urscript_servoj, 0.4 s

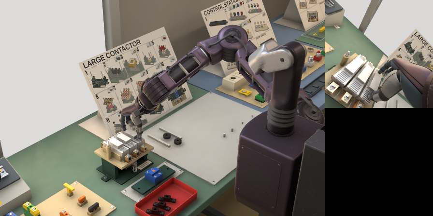R joints 117 16 -120 101 73 -60 93, 538 17 113, -1 1 -100, 100 0 -1, 35, tips 12 7 105, 13 72 106, 6 37 54, -9 35 48, -19 35 43. Torso joints 607. Base. Camera -394 896 979, 58 -63 -52, -74 -67 -1
servoj([2.0500, 0.2711, -2.0954, 1.7651, 1.2749, -1.0482, 1.6212])
rq_move(145)
set_thumb([0.012, 0.007, 0.105])
set_index([0.013, 0.072, 0.106])
set_middle([0.006, 0.037, 0.054])
set_ring([-0.009, 0.035, 0.048])
set_little([-0.019, 0.035, 0.043])
set_torso([0.607])
set_base([0.000, 0.000, 0.0000])

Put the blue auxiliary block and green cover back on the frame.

servoj([2.0679, 0.2768, -2.0818, 1.7633, 1.3014, -1.0591, 1.5991])
rq_move(134)
set_thumb([0.012, 0.004, 0.105])
set_index([0.013, 0.074, 0.105])
set_middle([0.006, 0.036, 0.062])
set_ring([-0.009, 0.034, 0.052])
set_little([-0.018, 0.033, 0.048])
set_base([0.000, 0.000, -0.0002])
